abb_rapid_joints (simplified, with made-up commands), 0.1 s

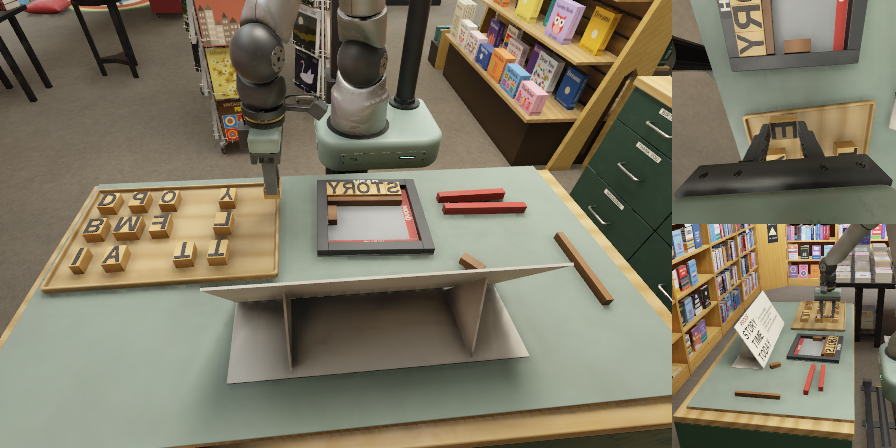R joints 31 11 -2 127 0 42 58, 355 -209 89, 0 -1 -100, 100 -3 0, 39. Torso joints 517. Camera 896 -152 498, -71 8 -70, 10 100 2
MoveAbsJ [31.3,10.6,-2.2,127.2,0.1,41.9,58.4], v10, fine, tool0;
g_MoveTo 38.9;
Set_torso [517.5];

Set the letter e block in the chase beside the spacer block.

MoveAbsJ [24.4,8.1,0.6,130.7,0.0,41.0,68.6], v400, fine, tool0;
g_MoveTo 29.9;
